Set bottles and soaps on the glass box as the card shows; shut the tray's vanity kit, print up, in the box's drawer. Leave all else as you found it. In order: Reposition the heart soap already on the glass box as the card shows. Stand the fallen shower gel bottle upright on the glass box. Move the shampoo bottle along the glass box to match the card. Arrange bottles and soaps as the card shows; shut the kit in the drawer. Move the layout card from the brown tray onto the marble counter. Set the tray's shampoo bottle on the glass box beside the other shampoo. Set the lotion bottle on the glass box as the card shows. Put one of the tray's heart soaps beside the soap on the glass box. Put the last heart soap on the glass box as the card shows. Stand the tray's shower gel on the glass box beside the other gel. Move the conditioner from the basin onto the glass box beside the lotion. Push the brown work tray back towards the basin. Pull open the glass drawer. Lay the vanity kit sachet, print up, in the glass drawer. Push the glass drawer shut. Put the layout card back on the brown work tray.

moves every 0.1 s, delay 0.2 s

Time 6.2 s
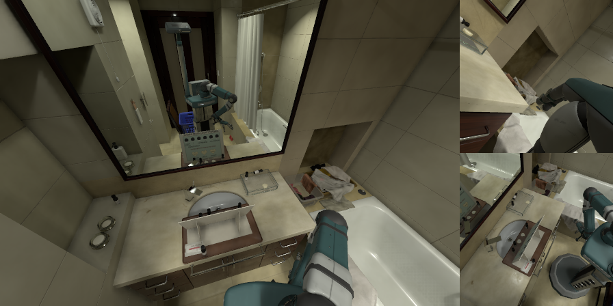C539 R583739313526588540556453568096t515488623i521606624m504606625e594643320 E504538

hold
Rm500498500
Ri498500500m500481499
Ri496500500m500456485
Ri495500500m501444462
Ri496500500m502457456
Rm502480467
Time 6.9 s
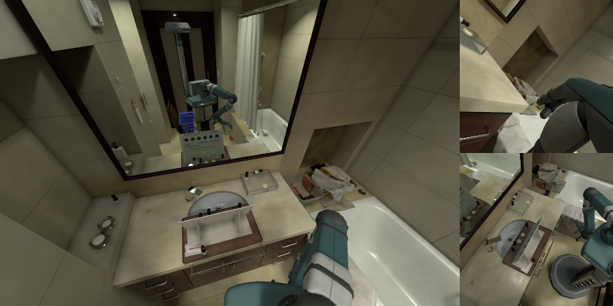C539 R583739313526588540556453568081t515488623i518606624m504564611e594643320 E504538

hold
Rm501498493
Rt500501501i500498501m500500495
R501498504501499499500t500511501i500483501
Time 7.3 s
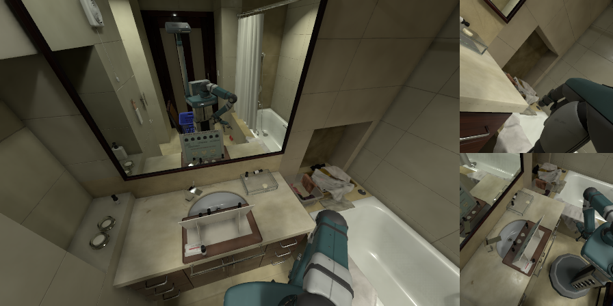C539 R583739313526588540556453568071t515488623i516605624m506543577e594643320 E504538

R502494511501498498500t500512501i500484501
R505489521502496496500t500513501i500487500
R507485531504494494500t500509501i500489500
R508481539505493492500i499488500
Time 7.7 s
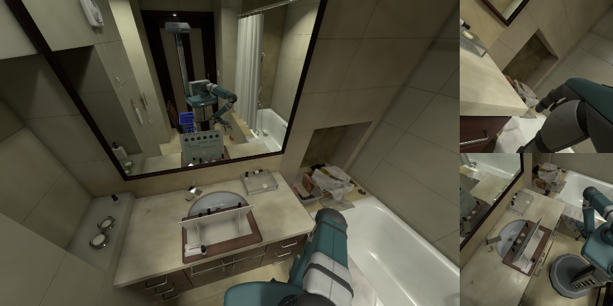C539 R585736317527586542552450569053t515499625i516589625m506544574e593639322 E504538

R509479544506493492500t500503498i500494500
R509479544506494492500t500507499i500495500
R508480541506495493500t500510500
R507483533505496494500t500511500
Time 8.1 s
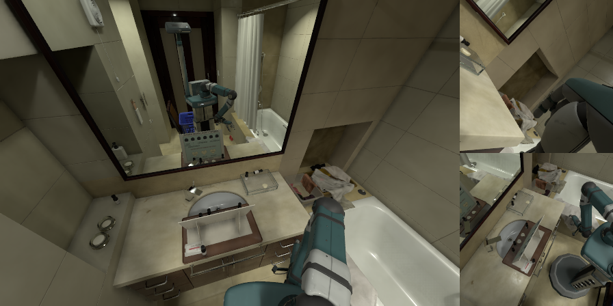C539 R589728335532579552539439569040t515506625i515580625m506544574e588628327 E504538

R505487525504497495500t500504500i500493499m500500499
R502493514t501515498i502481497m500500497
R501497506501499499500t500504499i500495499m500499500
Rt499501500i499506501m500500501
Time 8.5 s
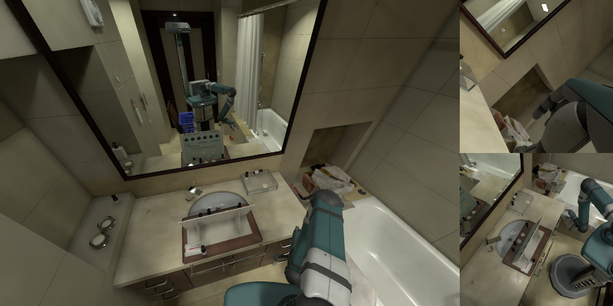C539 R591722347535574558532433567020t516520624i516567624m506544573e585622329 E504538

Rt499495501
hold
R500503499
R500510499e500510500
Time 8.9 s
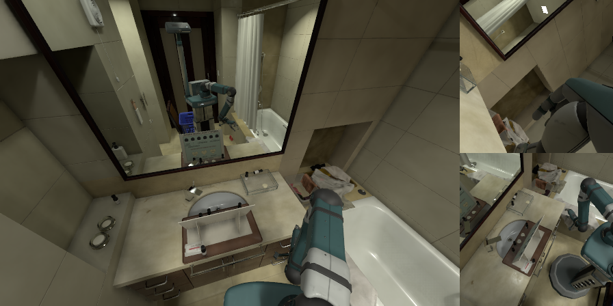C539 R591722347535574558531433567028t515517625i515576626m506544574e585622329 E504538

R500518500e500519500
R500524500e500524500
R500525500e500525500
R500523500e500524500
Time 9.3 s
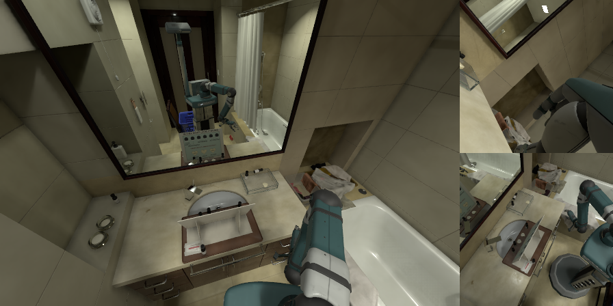C539 R591724347535574558531433567028t515517625i515577626m506544574e585623329 E504538

R500519500e500520500
R500513500e501514501
hold
Re501501500
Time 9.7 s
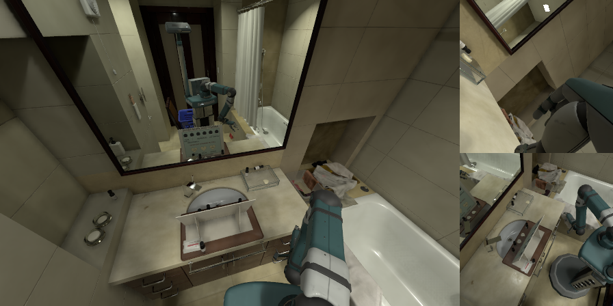C539 R591723347535574558531433567028t515517625i515577626m506544574e585622329 E504538

hold
hold
B500500498
B500500492
B500500481
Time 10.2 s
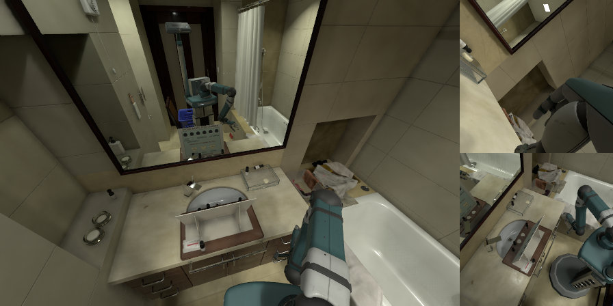C539 R591723347535574558531433567028t515517625i515577626m506544574e585623329 E504538

B500500470
R501500500 B500500459
B500500449
R501500500500500500500 B500500441
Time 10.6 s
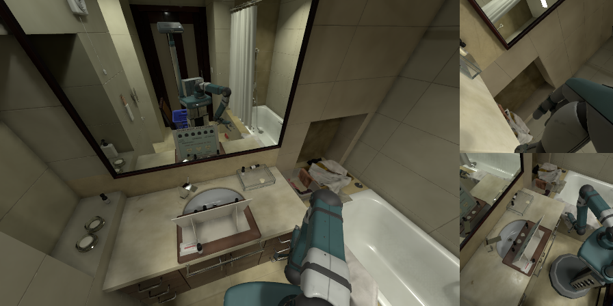C539 R591723347535574558531433567028t515517625i515577626m506544574e587623328 E504538

B500500433
B500500428
R500500499 B500500424
B500500421
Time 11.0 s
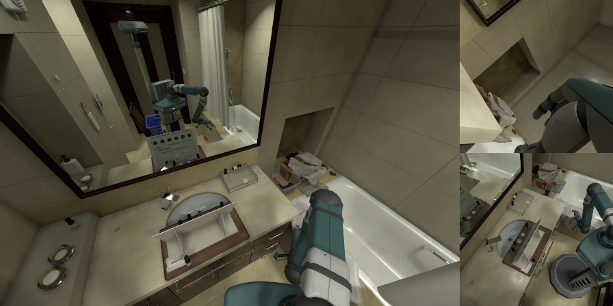C539 R591723347535574558531433567028t515517625i515577626m506544574e588622327 E504538

B500500419
R501500500 B500500419
B500500421
B500500425
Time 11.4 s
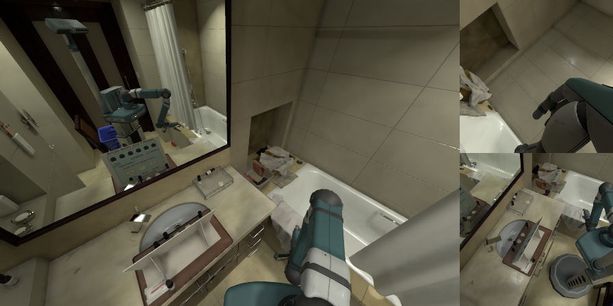C539 R591723346535574558531433567028t515517625i515577626m506544574e585623329 E504538

B500500430
B500500436
B500500444
B500500453
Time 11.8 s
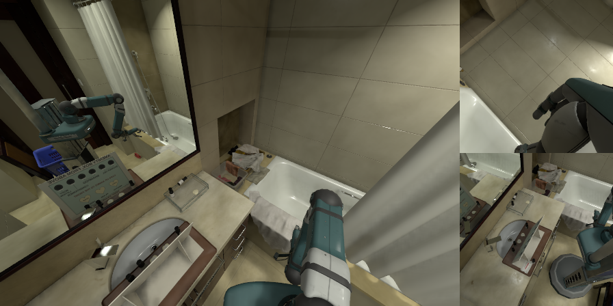C539 R591723347535574558531433567028t515517625i515577626m506544574e587622328 E504538

R499500500 B500500463
B500500473
B500500484
B502500495
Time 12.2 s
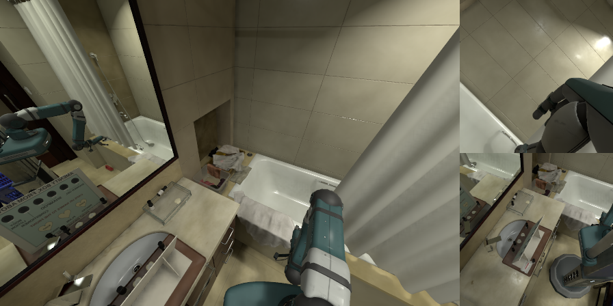C539 R591723347535574558531433567028t515517625i515577626m506544574e586623328 E504538

B511500500
B525500501
B539500501
R500502503 B550500501
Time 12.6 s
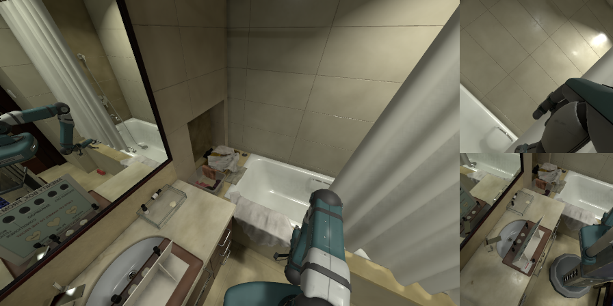C539 R591722347535574558531432567028t515517625i515577626m506544574e585623330 E504538

B558500500
B562500500
B561500500
B556500500
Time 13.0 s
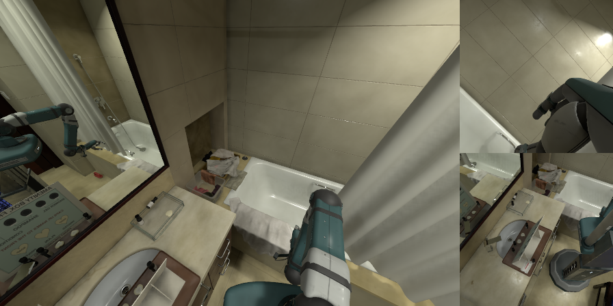C539 R591723347535574558531433567028t515517625i515577626m506544574e585623332 E504538

B548500500
B536500500
B522500500
B508500501
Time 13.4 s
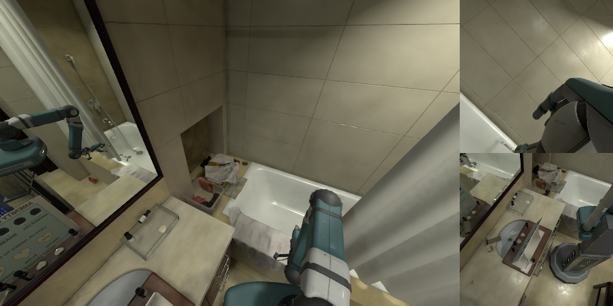C539 R591723346535574558531433567028t515517625i515577626m506544574e585623328 E504538

B501500506
B500500514
B502500524
B503500533
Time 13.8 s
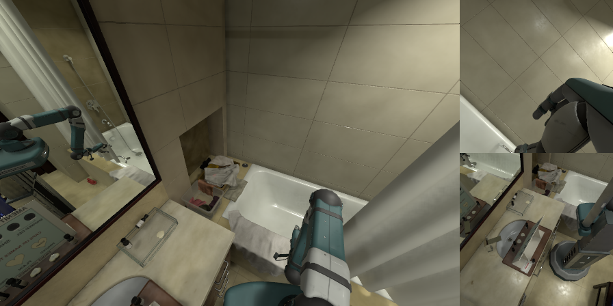C539 R591723347535574558531433567028t515517625i515577626m506544574e584623330 E504538

R499500501 B503500541
B503500549
B504500556
R500500500500500500500 B505500562
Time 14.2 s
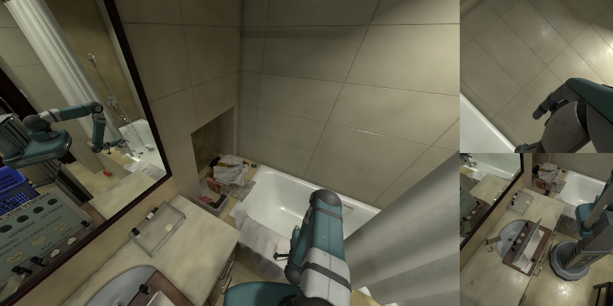C539 R591723347535574558531433567028t515517625i515577626m506544574e583623330 E504538

B506500568
R499500500 B506500573
B506500578
B506501580
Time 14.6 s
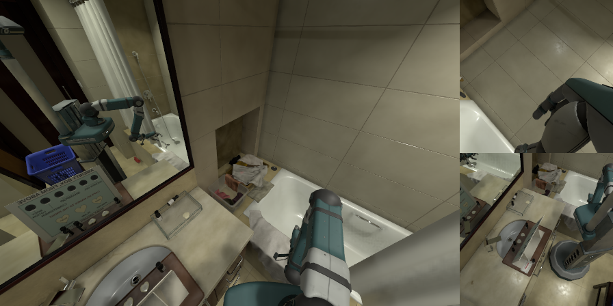C539 R591723347535574558531433567028t515517625i515577626m506544574e582623330 E504538

B506501583
B506501584
B507501585
B507501583
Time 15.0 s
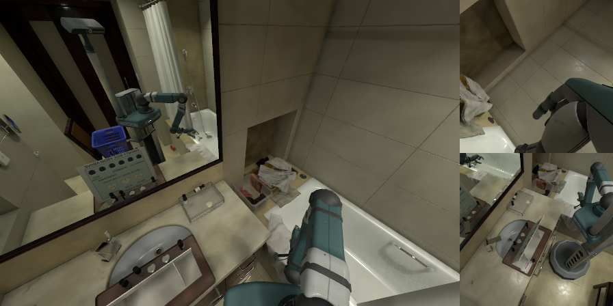C539 R590723347535574558531433567028t515517625i515577626m506544574e582623330 E504538

B506501581
B506501578
B506501575
B506501571
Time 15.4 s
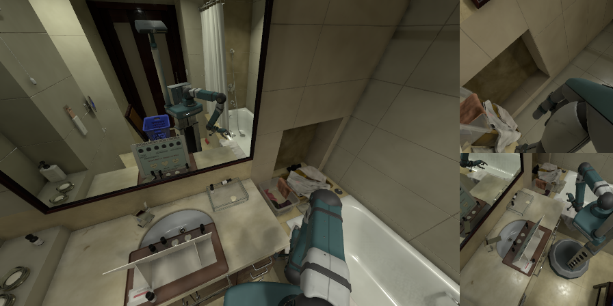C539 R591723347535574558531433567028t515517625i515577626m506544574e582623330 E504538

B505501565
B504500558
B504500552
B503500544
